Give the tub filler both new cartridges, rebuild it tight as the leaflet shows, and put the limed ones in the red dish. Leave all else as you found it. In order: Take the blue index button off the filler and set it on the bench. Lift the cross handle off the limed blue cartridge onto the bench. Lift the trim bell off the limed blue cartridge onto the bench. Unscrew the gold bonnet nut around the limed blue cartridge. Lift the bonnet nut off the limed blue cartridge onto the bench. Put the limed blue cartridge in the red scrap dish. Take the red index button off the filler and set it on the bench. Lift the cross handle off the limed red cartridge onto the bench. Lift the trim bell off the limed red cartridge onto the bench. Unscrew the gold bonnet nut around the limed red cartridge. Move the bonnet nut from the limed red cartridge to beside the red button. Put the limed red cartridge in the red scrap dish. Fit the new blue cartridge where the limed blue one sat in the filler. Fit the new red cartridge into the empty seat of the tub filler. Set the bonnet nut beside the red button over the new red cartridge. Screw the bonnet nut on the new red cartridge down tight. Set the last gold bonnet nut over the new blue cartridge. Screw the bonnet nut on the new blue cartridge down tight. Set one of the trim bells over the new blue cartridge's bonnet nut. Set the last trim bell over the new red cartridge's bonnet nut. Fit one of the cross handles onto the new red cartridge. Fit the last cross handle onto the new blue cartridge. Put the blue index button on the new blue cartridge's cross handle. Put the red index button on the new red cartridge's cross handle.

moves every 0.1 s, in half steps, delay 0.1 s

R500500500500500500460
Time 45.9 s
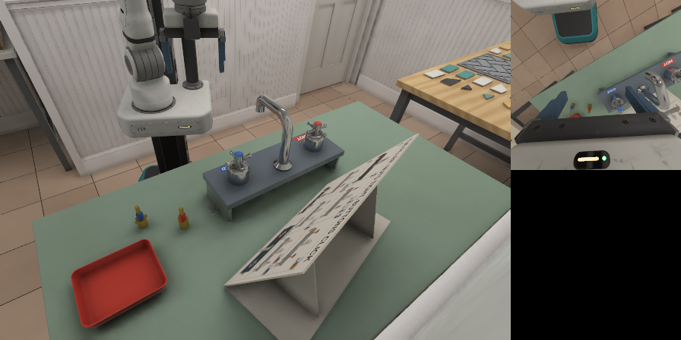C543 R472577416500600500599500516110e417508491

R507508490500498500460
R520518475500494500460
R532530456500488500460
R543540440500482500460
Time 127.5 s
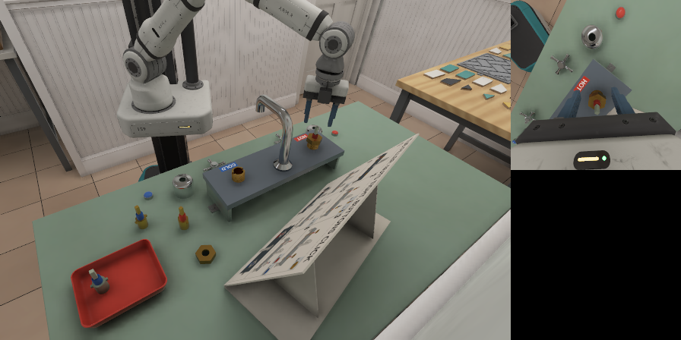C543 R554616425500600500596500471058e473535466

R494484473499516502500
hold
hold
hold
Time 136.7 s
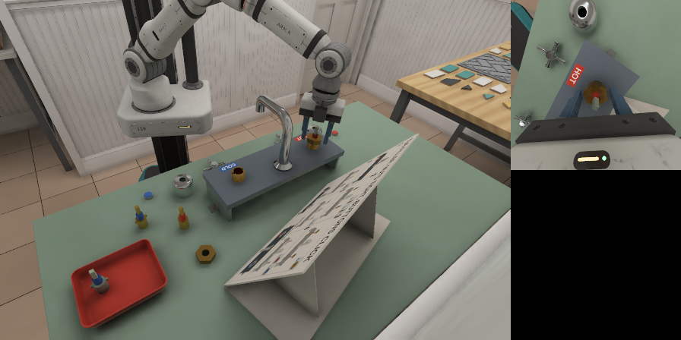C543 R553626418500600500591500459054e475539461

R500500500500608500500
R500500500498608499500
R500498500498582499500
R500498500501538498500
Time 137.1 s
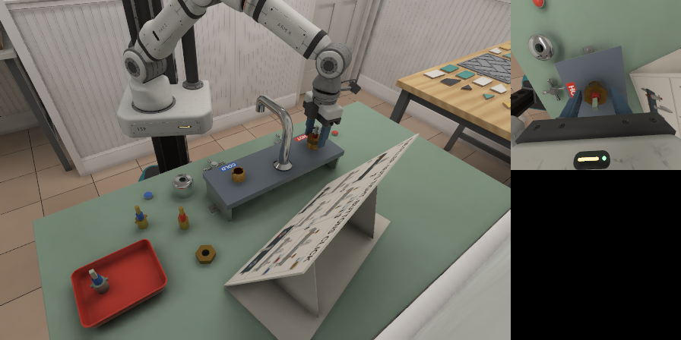C543 R553626418500600500535500406054e475539461

hold
R500500500500500500460
R499500502500500500460
R499500502500500500460
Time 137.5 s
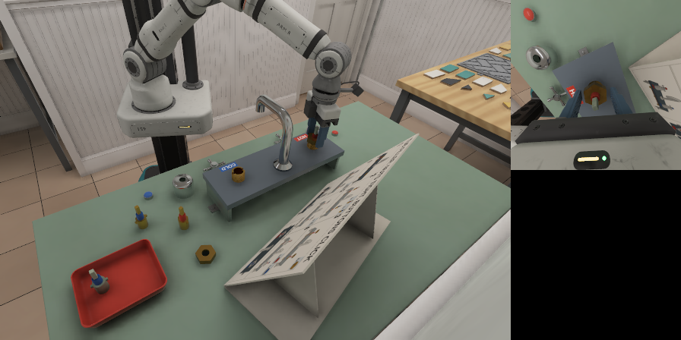C543 R553626418500600500527500404051e475539461

R500500500500500500460
R500500500500500500460
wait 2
R500498500500472500500
R500498500500428500500
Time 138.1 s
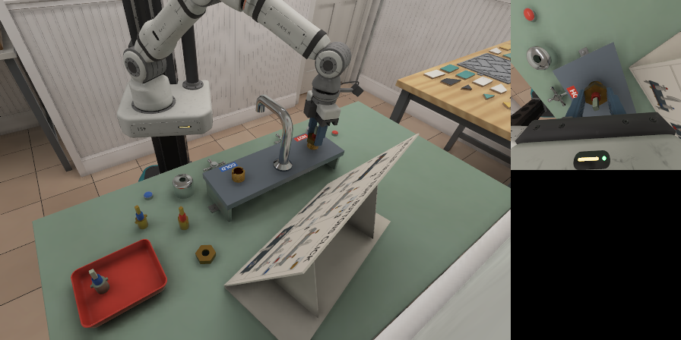C543 R553626418500600500527500404040e475539461

R500498500500400500500
R500498500499392502500
R500498500499392502500
R500498500500392500500
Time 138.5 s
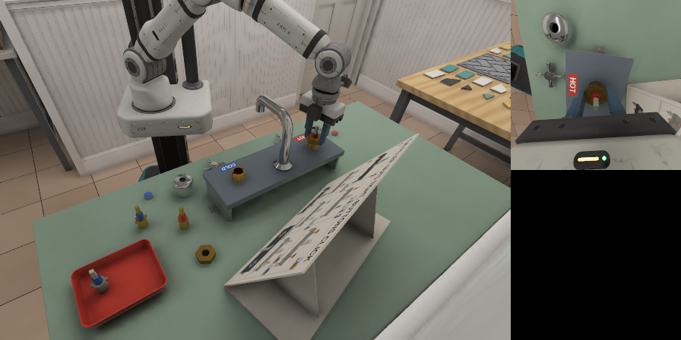C543 R553626418500600500579500439040e475539461

R501498498500390500500
R501498498499390502500
R501498498500392500500
R501498498500392500500
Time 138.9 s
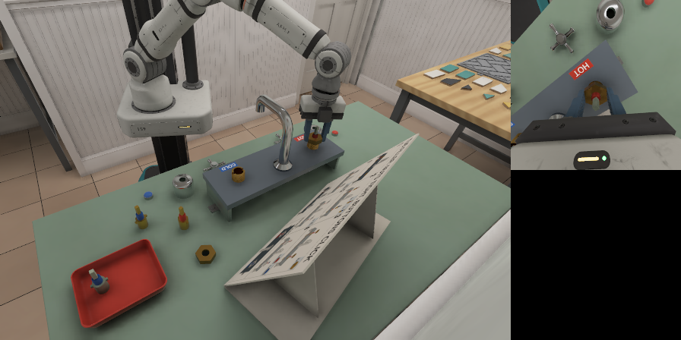C543 R553625418500600500599500515040e475539461

R501496498499390502500
R501496498499390502500
R501496498500392500500
R501496498500392500500
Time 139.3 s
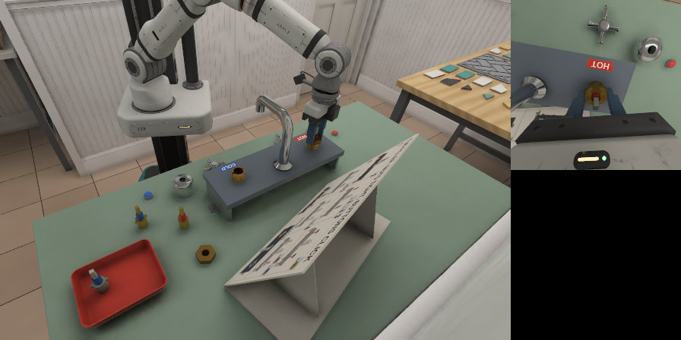C543 R552625418500600501558499582040e475539461

R500496500498390499500
R502496501498390499500
R502496501499392502500
R502496501500392500500
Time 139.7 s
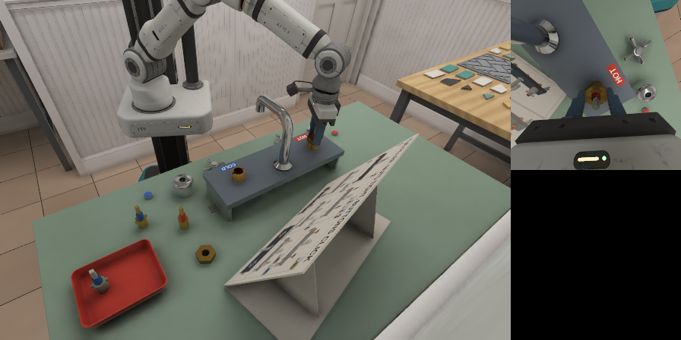C543 R552625418500600500481500598040e475539461

R502496501500390500500
R502496501500390500500
R500496500500392500500
R500496500500392500500
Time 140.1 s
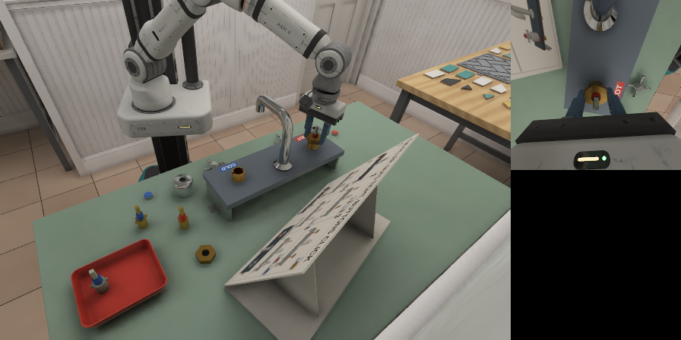C543 R552625418500600500416500554040e475539461

R500496500500390500500
R500496500500390500500
R500496500500392500500
R500496500500392500500
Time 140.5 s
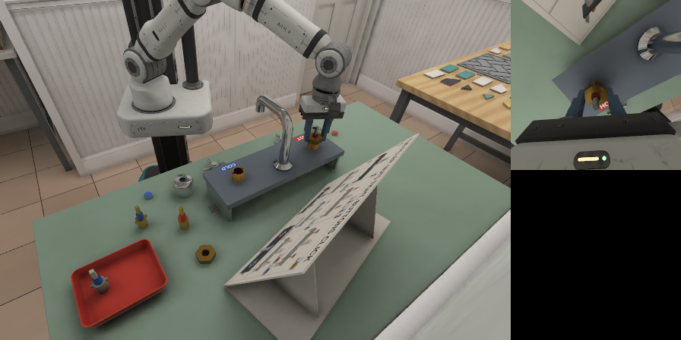C543 R553625418500600500403500477040e475539461

R500496500500418500500
R500496500500462500500
hold
hold
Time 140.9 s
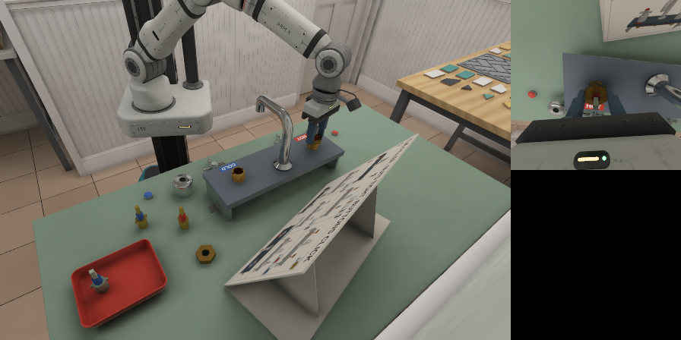C543 R553625418500600500430500429040e475539461

R500496500500500500514
hold
hold
hold
hold
